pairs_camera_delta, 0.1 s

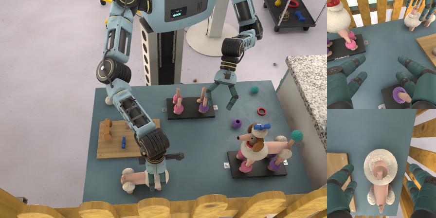R -25 222 926, 0 57 82, 10 82 -57, 99, tips 19 -58 131, 19 58 131, -19 58 131, -19 -58 131. L 218 -18 1023, -19 97 13, -97 -21 14, 58, tips 19 37 131, 19 -37 131, -19 -36 131, -19 37 131. Base. Camera 981, 0 -57 -82

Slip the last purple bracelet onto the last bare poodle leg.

R: position x=+0 y=+0 z=+0 grip=+1 thumb thumb_x=+0 thumb_y=+0 thumb_z=+0 index index_x=+0 index_y=+1 index_z=+0 middle middle_x=+0 middle_y=+0 middle_z=+0 ring ring_x=+0 ring_y=-1 ring_z=+0 | L: position x=+61 y=+25 z=+16 rotation rx=+0.7 ry=-2.2 rz=-4.3 grip=+1 thumb thumb_x=+0 thumb_y=+0 thumb_z=+0 index index_x=+0 index_y=+0 index_z=+0 middle middle_x=+0 middle_y=+0 middle_z=+0 ring ring_x=+0 ring_y=+0 ring_z=+0 | base forward=+0 left=+0 turn_left=+0.0
